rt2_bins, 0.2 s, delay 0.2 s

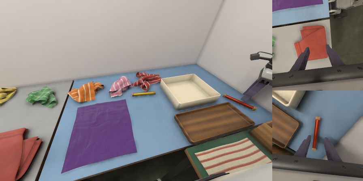R 355 -683 53, 0 0 -100, 45 -89 0, 48. L 331 389 168, 0 -1 -100, -100 1 0, 60. Base. Head -15 42. Camera 151 -22 426, 72 -19 -67, -26 -97 0

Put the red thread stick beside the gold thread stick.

0 129 130 124 128 128 128 159 128 128 128 128 128 128 135 128 128 128 128 128
